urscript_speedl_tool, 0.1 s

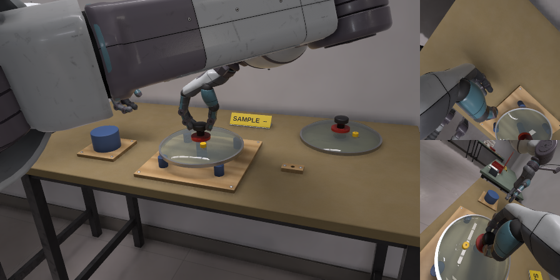R -50 405 985, 0 100 0, -90 0 44, 35, tips 22 31 153, 34 86 154, 9 87 154. L -268 373 1140, 67 57 -47, 47 -82 -33, 43, tips 21 -27 153, 30 -89 155, 6 -90 154. Camera 525, -2 42 91, 100 5 0

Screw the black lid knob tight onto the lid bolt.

speedl(in_tool([0.000, 0.000, 0.000, 0.00, -0.02, 1.23]), a=5) # right
rq_move(213) # right
set_thumb([0.000, 0.000, 0.000]) # right
set_index([0.000, 0.000, 0.000]) # right
set_middle([0.000, 0.000, 0.000]) # right
speedl(in_tool([0.000, 0.000, 0.000, 0.00, 0.00, 0.00]), a=5) # left
rq_move(164) # left
set_thumb([0.000, 0.000, 0.000]) # left
set_index([0.000, 0.000, 0.000]) # left
set_middle([0.000, 0.000, 0.000]) # left
